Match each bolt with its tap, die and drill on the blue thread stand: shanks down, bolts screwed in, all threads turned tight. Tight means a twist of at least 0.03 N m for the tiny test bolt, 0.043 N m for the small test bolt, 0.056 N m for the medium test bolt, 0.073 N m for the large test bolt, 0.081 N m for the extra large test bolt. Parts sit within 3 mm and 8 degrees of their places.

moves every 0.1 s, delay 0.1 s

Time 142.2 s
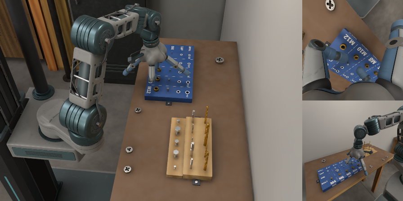C545 R506728510510600499513499599034t500473628i624500638m500527627r376500638e462639454

R477508454499498500500
R477510454
R479514458500499500500e474495474
R482520465500499499500
R487521476
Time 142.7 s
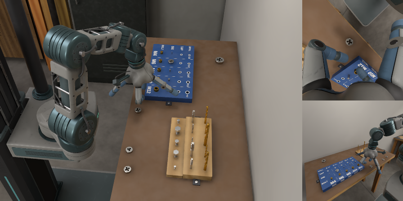C545 R494734486511599499511499599034t500473628i624500638m500527627r376500638e448636436

R495518489
R499512497
hold
R500501500
hold
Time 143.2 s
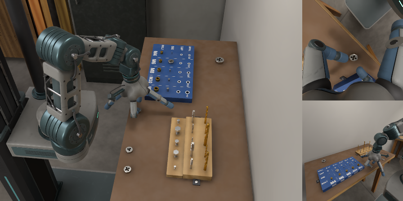C545 R490741480511599499510500600034t500473628i624500638m500527627r376500638e446635434

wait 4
R500501500
R500503500
R499504500
R499505500
R499505500
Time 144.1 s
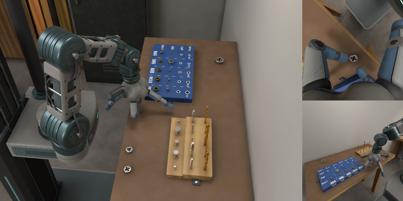C545 R490743480511599499510500600034t500473628i624500638m500527627r376500638e446635435

R499506500
R499506500
R500505500
R500505500
R500506500
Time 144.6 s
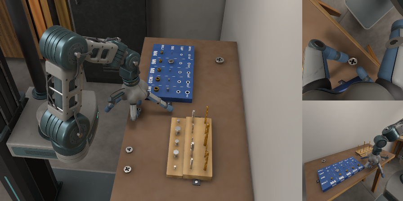C545 R490746480511599499510500599034t500473628i624500638m500527627r376500638e447636436

R500506500
R500505500
R500505500
R500500500
hold
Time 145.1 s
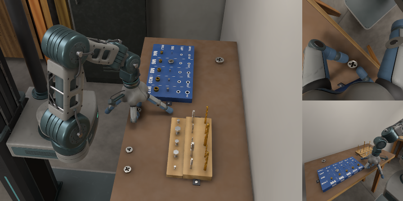C545 R490748480511599499510500600034t500474627i624500638m500526627r376500638e448636438

hold
Rt500499500
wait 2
R500501500
Rt500504500m500495500
R500502500
Rt500505500m500495500
Rt500504501m500495501
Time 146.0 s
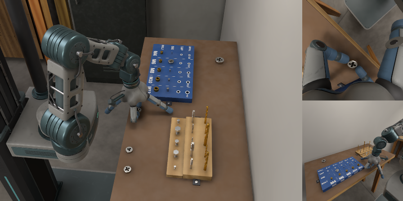C545 R490748480511599499510500599027t500477627i624500638m500522627r376500638e448636438

Rt500504501m500496501
Rt500502501m500498501
Rt500500499i499500501m500499499r501500501
Rt500500498i495500504m500498497r504500504
Ri493500506r507500506
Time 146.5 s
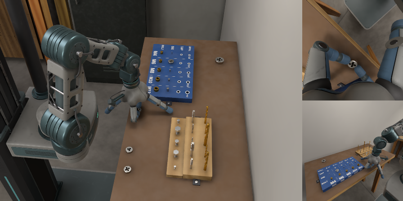C545 R490748480511599499510500600021t500480627i623500638m500520627r376500638e448636438

Rt500502499i493500505m500497498r507500506
Rt500502500i493500505m500497499r507500506
R500500500i493500505r507500505
hold
R500499500i495500503r506500505
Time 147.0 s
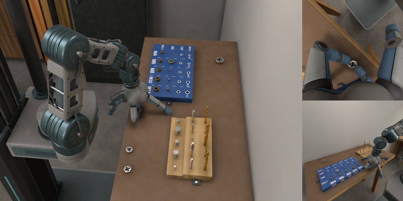C545 R490748480512599499510500599020t500480627i613500646m500519627r382500644e448636438

R500492500i495500503r507500505
R502484502500501501500
R510476512500502501500i497500502r505500504
R519473523500504502500i497500502r506500504
R527477533500506502500
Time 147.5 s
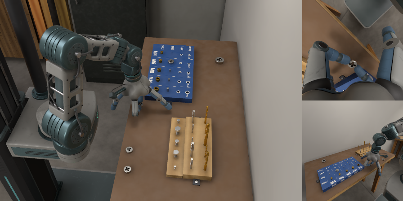C545 R493740483511599499512500599020t500480627i607500650m500519627r389500649e447636436

R531483537500507502500i497500502r501500500
R533489540500507501500i497500502r501500500
R534492541501507501500i497500502r501500501
R534494541501507501500r504500502
R533497539500506501500
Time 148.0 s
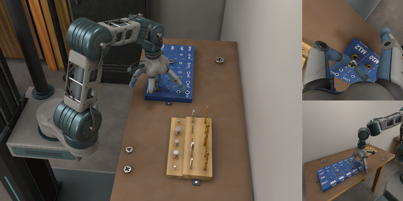C545 R509733503507600498525500597020t500480627i603500653m500519627r393500651e461639451

R528502533500504501500r500500499
R521507525501503500500r502500501
R511510513
R503512504
R500508500
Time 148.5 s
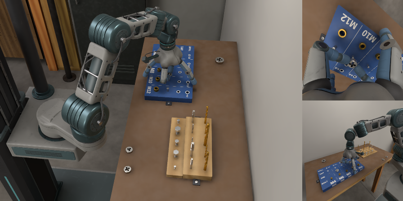C545 R520735516505600498531500595020t500480627i603500653m500519627r397500653e474645465

hold
Rm500498499
Ri502500499r497500498
Ri504500498r495500497
Ri504500498r495500497
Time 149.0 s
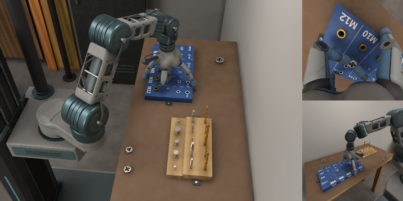C545 R520737516506600498530500595020t500480627i604500652m500519627r397500653e474645465

Ri504500497m500499499r495500497
Ri504500498
Ri504500498r497500498
Rr497500498
hold
R500502500t500501500i502500499
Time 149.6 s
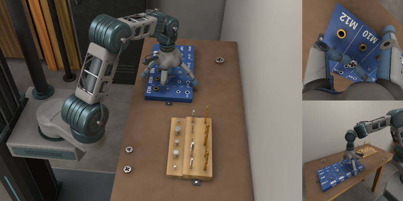C545 R520737516506600498530500595021t500480627i611500649m500520627r390500649e474645465

R501503500
R501504500i503500498m500498498
R500505500i504500497
R500505500
R500505500
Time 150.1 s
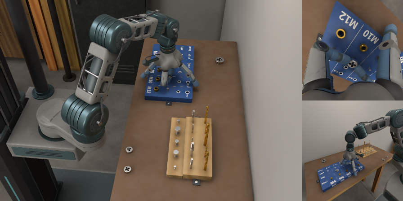C545 R520739516506600498530500595021t500480627i614500647m500520627r389500648e474646466

R500505500
R500504500
R500502500
hold
hold
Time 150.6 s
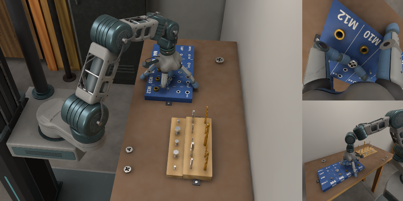C545 R520741516506600498530500595021t500480627i616500645m500520627r389500648e475646466

Rt500501499m500499499
Rt500500499m500499500
Rt500498500m500502500
Rt500495500m500505500
R500500500
Ri503500498r496500497
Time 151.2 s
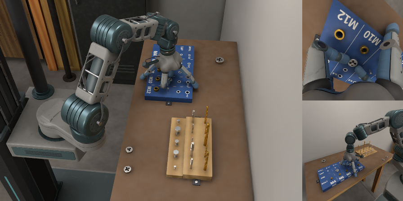C545 R520741516506600498530500595027t500476627i616500645m500523627r389500648e475646466

Ri505500496m500502500r492500494
Ri506500495r490500493
Ri505500495r492500494
Rr494500495
hold
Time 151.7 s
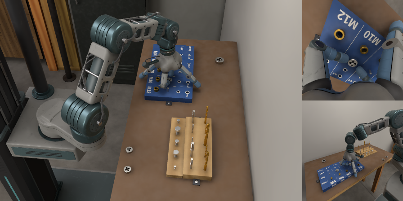C545 R520741516506600498530500595031t500475627i622500640m500525627r379500641e475646466

Ri502500498r498500498
hold
R500496500i501500499
R500488500
R499480498t500498500m500502500
R497474494e493494490
R492475482499501500500e485493481
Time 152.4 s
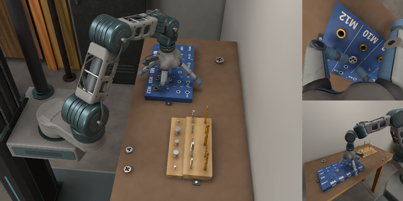C545 R520736516506600499530500595032t500474627i624500638m500526627r376500639e474645465

R485480466499502500500
R480487455500502500500
R479493451500502499500
R478498450499502499500
R478501450499503500500
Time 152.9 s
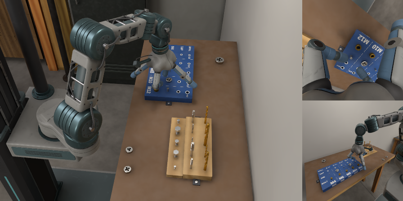C545 R514727501507600498533499595035t500473627i624500638m500527627r376500638e462639449

R478502450499503500500
R478503450499503500500
R478503450499503500500
R478504450499503500500
R479505450499502500500
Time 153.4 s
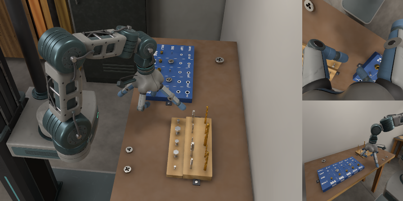C545 R501728472509600497538500593035t500473627i624500638m500527627r376500638e445635431

R478506451499502500500
R479508451499503499500
R479510451499503499500
R480513454
R482518460499502500500e478499500
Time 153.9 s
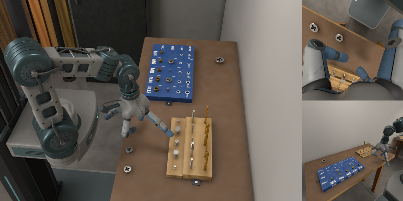C545 R490732445510599496542499591035t500473627i624500638m500527627r376500638e426634419

R488520472e489499506
R493518487e500500507
R499512496
R501506499
hold
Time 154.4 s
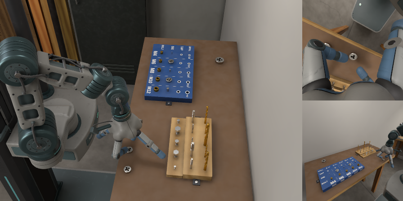C545 R484741433510599495543500590035t500473627i624500638m500527627r376500638e422634420

hold
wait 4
R500501500
R499502500
R499504500
R499505500
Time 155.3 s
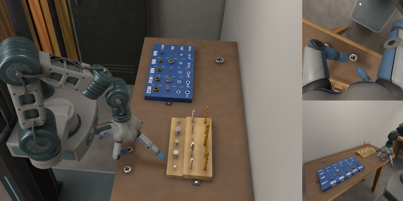C545 R484742432510599495543500590035t500473627i624500638m500527627r376500638e422634420

R499506500
R499506500
R499505500
R499505500
R500506500
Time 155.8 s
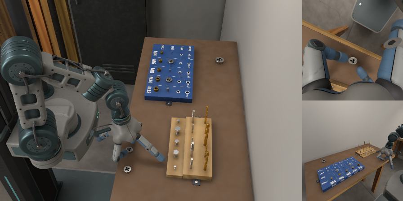C545 R484745432510599495543500590035t500473627i624500638m500527627r376500638e424634421

R500506500
R500505500
R500505500
R500505500
R500505500
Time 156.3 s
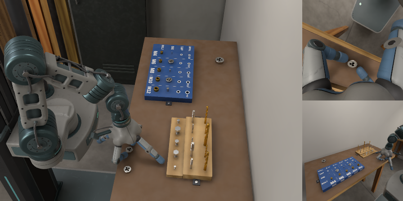C545 R484748432510599495543500590035t500473627i624500638m500527627r376500638e426634421

R500500500m500500501
Rt500500501
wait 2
R500500500
hold
R500501500
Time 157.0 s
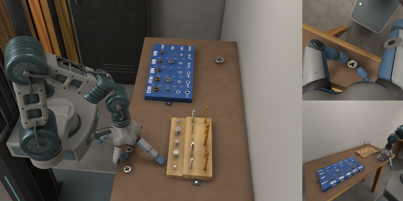C545 R484748432510599495543500590034t500473627i624500638m500527627r376500638e426634421

R500502500
Rt500505500m500495500
R500502500
Rt500505500
Rt500504501m500496501
Rt500504501m500496501
Rt500499501m500500501
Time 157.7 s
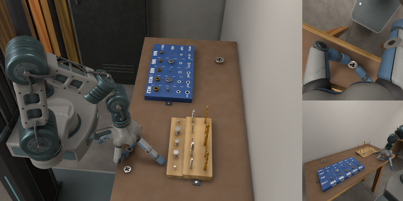C545 R484748432510599495543500590022t500480627i624500638m500521627r376500638e426634421

Rt500500499i498500502m500499499r501500501
Ri494500505m500498497r505500504
Rt500501499i493500506m500498498r507500506
Rt500502500i493500506r507500506
Rt500502500i493500505m500498499r507500505
Ri493500505r507500505
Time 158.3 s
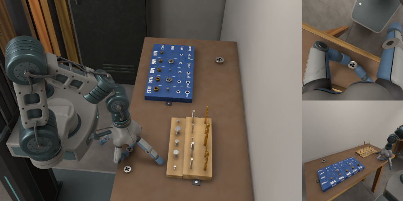C545 R484748432510599495543500590021t500480626i618500644m500520626r381500642e426634421

hold
R499496501i493500505m500497499r507500505
R499488502i493500504r507500505
R499481512r507500505e488500500
R500477528501498501500i498500501m500498499r507500505
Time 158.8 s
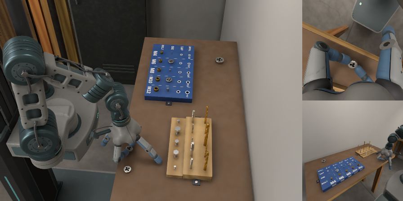C545 R484746433510599495543500590021t500481627i608500651m500520627r387500647e424634421

R501478543500497501500t500501499i501500499r504500503
R505483551500497501500i503500498r501500500
R507488554500497501500i504500498r498500498
R509490555501496501500m500498498r498500499
R511492554501496501500t500502499i501500500m500497498r499500500e533501516
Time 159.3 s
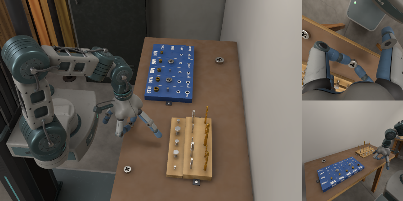C545 R485736454510599495540501592021t500480627i608500650m500520627r392500650e428634423

R512493554501495501500i498500501r503500502
R514493554500495500500i498500501r503500502
R515493554500495500500r502500501
R516494553501495501500t500501499i499500501m500498498
R517495553501495501500i501500499r498500499
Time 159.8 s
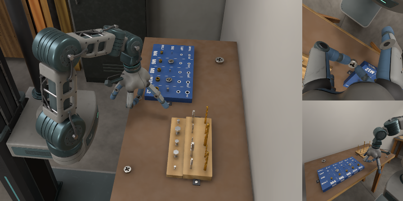C545 R491732483509600496532501595021t500481627i608500651m500520627r393500651e445636436

R517495552501495500500i502500498r497500498
R518495552501495500500
R520496552501495500500t500502499i501500499
R521496552501495500500i499500501m500497498r502500501
R521497552501495500500t500502498i496500503r504500502e524517541
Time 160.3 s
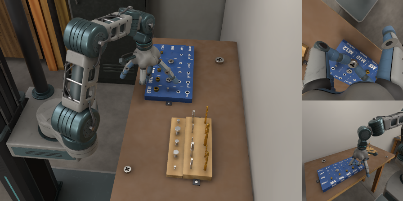C545 R501729511507600497523501597021t500481627i609500649m500520627r391500650e460641455

R522498551501496500500i495500503r505500503e523519541
R523499550501496500500i495500503r504500502
R524500550501496500500t500502499r503500502
R525502550501496500500
R526504549501497500500
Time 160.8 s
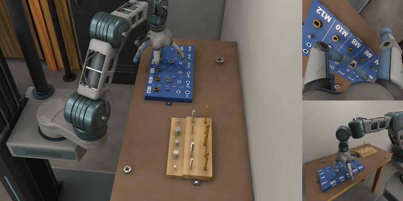C545 R513728539506600498515501599020t500481627i604500653m500520627r396500652e473650478

R525509545501497499500
R522515539
R516517526500498499500
R508517512
R502512502
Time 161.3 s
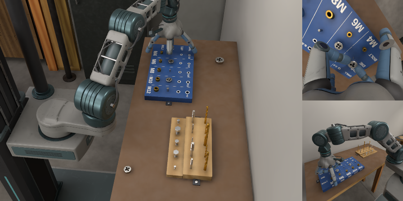C545 R524734561506600499510501599020t500481627i603500653m500520627r397500653e484661500

R500505499t500501499i501500499r499500499
Ri504500498m500498499r496500498
Ri506500497r495500497
Ri506500497r495500497
Ri504500497r496500497
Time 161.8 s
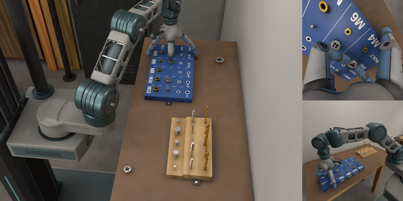C545 R525737561506600499510500600021t500481627i605500652m500521627r394500652e484662501

hold
Ri502500498
hold
hold
R500501499
R500503499
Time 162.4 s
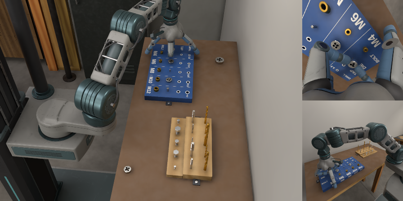C545 R525737561506600499510500600021t500481627i611500648m500521627r390500649e484662501

R500504499
R500505499e500505498
R500505500
R500505500
R500505500
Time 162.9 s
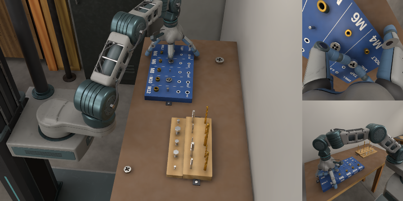C545 R525739561506600499510500599021t500481627i611500648m500521627r390500649e484664500

R500505500
R500503500
hold
hold
hold
Rt500501500m500499499
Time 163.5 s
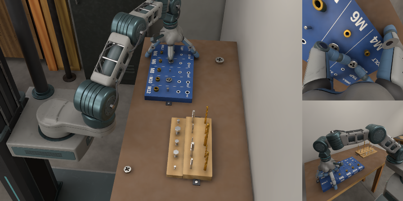C545 R525741561506600499510500600021t500481627i611500648m500521627r390500649e484664501

Rt500500501m500500499
Rt500498500m500502500
Rt500496499m500504500
Rt500495499m500504500
Ri505500496r494500496
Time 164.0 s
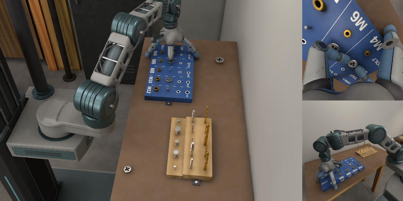C545 R525741561506600499510500600026t500478627i611500648m500523628r390500649e484664501

Ri509500494r491500493
Ri509500494r490500493
Ri507500494r492500494
Ri504500496r494500495
Ri503500497
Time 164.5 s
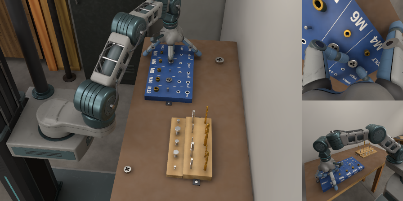C545 R525741561506600499510500600031t500475627i621500640m500525628r379500640e484664501

hold
hold
R500492500
R500484499t500498500m500501500
R498477494
R496475486500501500500m500501500
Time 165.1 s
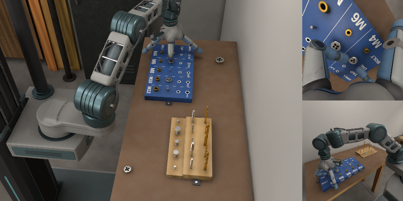C545 R525737561506600499510500599033t500474627i624500638m500526628r376500639e484663500

R491478470500502500500m500501500
R488485455500502500500
R485490448500502500500
R484494447500503500500
R484497447499504500500e479484455
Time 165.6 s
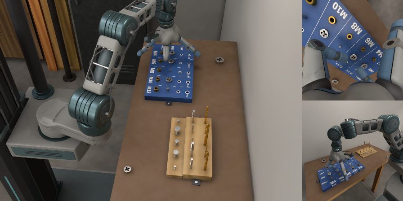C545 R519728541507600500513499599035t500473627i624500638m500527628r376500638e478653484

R485498446499504500500
R485499446499503501500
R485500447499503501500
R485500447499504500500
R485500447500505500500
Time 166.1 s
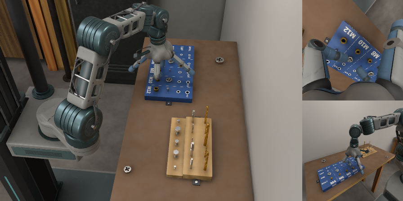C545 R511728512508600498520500598035t500473627i624500638m500527628r376500638e466644460

R485501446499505500500
R485502446499504500500
R485502447499504500500
R485502447499504500500
R485502447499505500500
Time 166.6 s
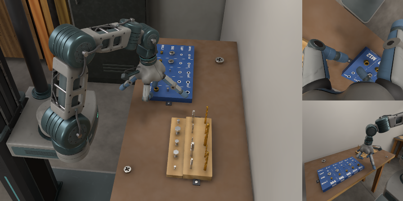C545 R504728486509600498527500596035t500473627i624500638m500527628r376500638e452637440

R485503447500505500500e467497473
R485503447500504500500
R484503446499504500500
R485504447499504500500
R485504447499504500500
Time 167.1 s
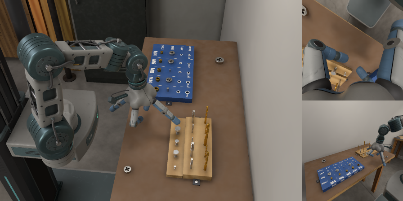C545 R495730455509600497535500594035t500473627i624500638m500527628r376500638e435635425

R485504447499504500500
R486506447499504499500
R486508447
R485509448500503500500
R486513452499503500500
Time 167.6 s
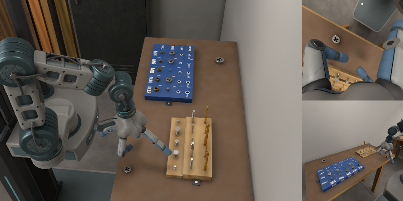C545 R489733430510599496540500592035t500473627i624500638m500527628r376500638e420634419

R488516460499503500500
R493517475
R497515489
R500509498
hold
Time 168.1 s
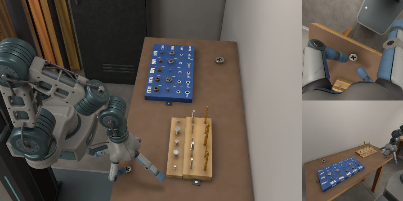C545 R484741412510599496543500590035t500473627i624500638m500527628r376500638e419634419

hold
hold
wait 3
R500501500
R500502500
R500504500
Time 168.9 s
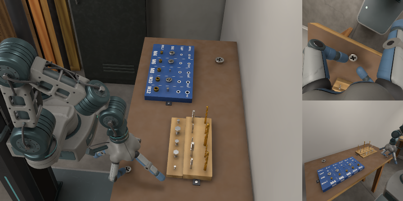C545 R484742412510599495543500590035t500473627i624500638m500527628r376500638e419634419

R500505499
R500506499
R500506500
R500505501
R500505500
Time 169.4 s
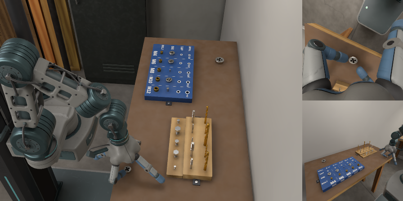C545 R484744412510599495543500590035t500473627i624500638m500527628r376500638e421634419

R500506500
R500506500
R500505500
R500505500
R500505500e501503501
